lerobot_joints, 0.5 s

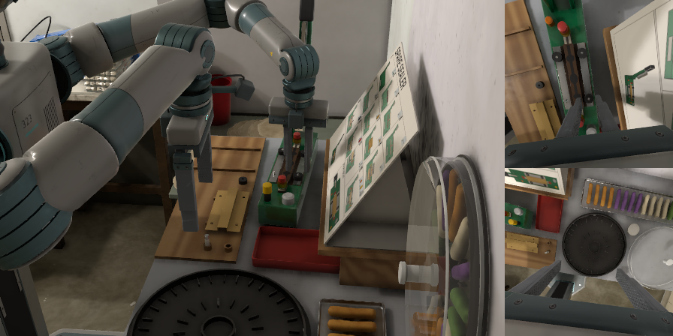R joints 118 47 -89 114 -64 101 -110, 495 -232 292, 0 0 -100, 0 -100 0, 128. L joints 104 33 -106 94 -79 81 -38, 644 182 103, 0 0 -100, 99 -12 0, 31. Torso joints 664. Base. Camera 689 -1047 870, -10 84 -53, 99 10 -3
{"right_j1.pos": 117.6, "right_j2.pos": 46.9, "right_j3.pos": -89.4, "right_j4.pos": 114.4, "right_j5.pos": -64.1, "right_j6.pos": 100.7, "right_j7.pos": -110.0, "right_grip.pos": 100, "left_j1.pos": 103.6, "left_j2.pos": 33.4, "left_j3.pos": -105.7, "left_j4.pos": 94.0, "left_j5.pos": -79.3, "left_j6.pos": 81.3, "left_j7.pos": -38.5, "left_grip.pos": 25, "t1.pos": 664.2, "forward.pos": 0.0, "left.pos": 0.0, "turn_left.pos": 0.0}

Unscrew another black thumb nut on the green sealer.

{"right_j1.pos": 117.6, "right_j2.pos": 46.9, "right_j3.pos": -89.4, "right_j4.pos": 114.3, "right_j5.pos": -64.1, "right_j6.pos": 100.7, "right_j7.pos": -110.0, "right_grip.pos": 100, "left_j1.pos": 101.7, "left_j2.pos": 33.4, "left_j3.pos": -105.6, "left_j4.pos": 94.1, "left_j5.pos": -80.9, "left_j6.pos": 80.4, "left_j7.pos": -46.4, "left_grip.pos": 25, "t1.pos": 664.2, "forward.pos": 0.0, "left.pos": 0.0, "turn_left.pos": 0.0}
